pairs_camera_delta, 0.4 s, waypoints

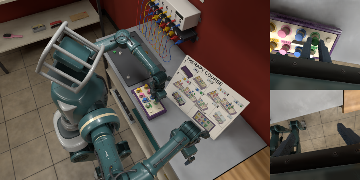R 194 264 896, 0 56 83, 45 74 -50, 110. L 131 54 1242, 0 56 83, 46 73 -50, 19. Base. Camera 1937, 0 -56 -83

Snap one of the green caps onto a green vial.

R: position x=+0 y=+0 z=+0 | L: position x=+0 y=+10 z=+15 grip=-10 | base forward=+0 left=+0 turn_left=+0.0
